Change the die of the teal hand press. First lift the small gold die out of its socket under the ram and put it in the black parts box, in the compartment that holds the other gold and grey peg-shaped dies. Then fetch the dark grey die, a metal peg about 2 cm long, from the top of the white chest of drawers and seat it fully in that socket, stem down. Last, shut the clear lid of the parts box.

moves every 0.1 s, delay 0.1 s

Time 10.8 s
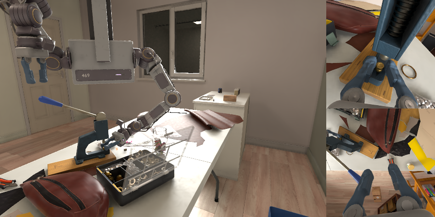C514 R402513393500600500478500403028e362439434 L430594445434527430427500568014e513545490

hold
hold
hold
hold
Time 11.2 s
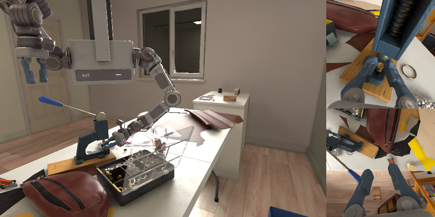C514 R402513393500600500478500403028e362439434 L430594445434527430427500568012e513545490

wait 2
L500499500
L500496500
L500494500
L500493500
L500494500
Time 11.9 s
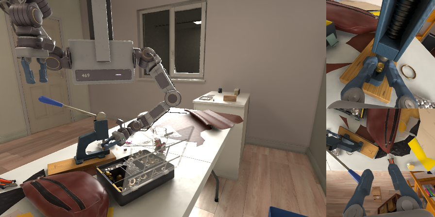C514 R402513393500600500478500403028e362439434 L430593445434527430427500568012e514544490

L500495500
L500496500
hold
L501498502
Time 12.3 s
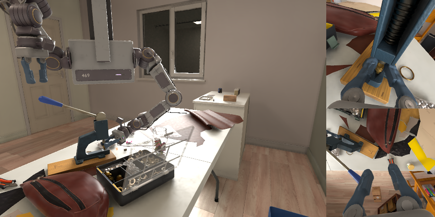C514 R402513393500600500478500403028e362439434 L430591445434527430427500568012e515544490

L504499504
L507498507
L511498511
L512498513e510496513
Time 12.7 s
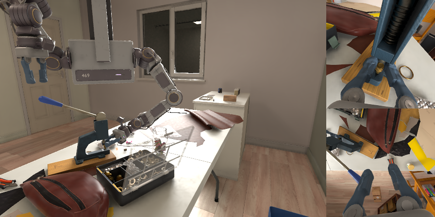C514 R402513393500600500478500403028e362439434 L431590446434527430427500568012e516543490

L511499512e509496512
L509500510
hold
hold
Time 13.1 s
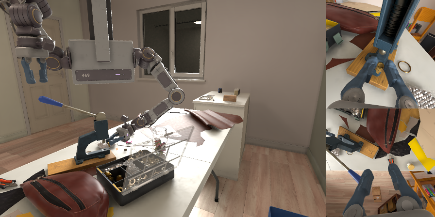C514 R402513393500600500478500403028e362439434 L435590451434527430427500568012e519542494

hold
hold
L504498500
L510496499
L519492496502500498500
